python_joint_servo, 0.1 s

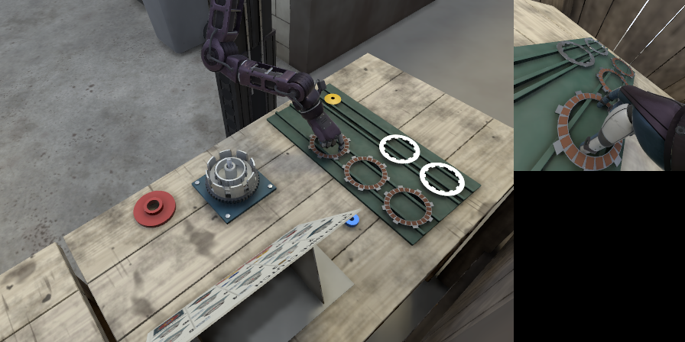R joints -6 26 -4 101 20 -55 23, 429 -246 21, 2 15 -99, 98 -17 -1, 43, tips 12 0 106, 17 76 106, 5 34 54, -8 32 50, -18 32 46. Torso joints 862. Base. Camera 747 -906 792, -43 46 -78, 77 63 -5
arm.servo_j([-0.110, 0.453, -0.078, 1.768, 0.343, -0.960, 0.409])
arm.gripper.move(0.043)
arm.move_thumb(0.012, 0.000, 0.106)
arm.move_index(0.017, 0.076, 0.106)
arm.move_middle(0.005, 0.034, 0.054)
arm.move_ring(-0.008, 0.032, 0.050)
arm.move_little(-0.018, 0.032, 0.046)
torso.move(0.862)
base.move(0.000, 0.000, 0.000)

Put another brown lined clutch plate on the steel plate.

arm.servo_j([-0.111, 0.462, -0.072, 1.797, 0.348, -0.988, 0.416])
arm.gripper.move(0.070)
arm.move_thumb(0.012, -0.020, 0.100)
arm.move_index(0.018, 0.093, 0.102)
arm.move_ring(-0.008, 0.032, 0.049)
arm.move_little(-0.017, 0.032, 0.046)
base.move(0.000, 0.000, 0.001)
